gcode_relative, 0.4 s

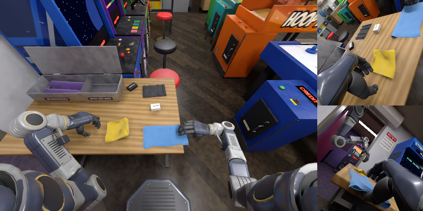R 387 -133 21, -3 83 -56, -2 56 83, 40, tips 15 19 125, 21 73 126, 4 74 125, -13 73 122, -27 74 109. L 372 316 112, 0 0 -100, -82 57 0, 35, tips 15 -22 124, 21 -72 125, 4 -72 125, -13 -72 121, -27 -74 109. Base. Head 0 52. Camera 108 0 644, 61 0 -79, 0 -100 0

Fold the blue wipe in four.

T1 G91 G1 X0.0 Y-2.5 Z-3.3 A0.0 B0.0 C0.0 S26.4
T1 M100 (thumb) 0.1 5.8 0.0
T1 M100 (index) 0.0 -7.3 0.0
T1 M100 (middle) 0.0 -5.5 0.0
T1 M100 (ring) 0.0 -7.6 0.0
T1 M100 (little) -0.1 -6.5 0.0
T2 G91 G1 X0.0 Y0.0 Z0.0 A0.0 B0.0 C0.0 S35.8
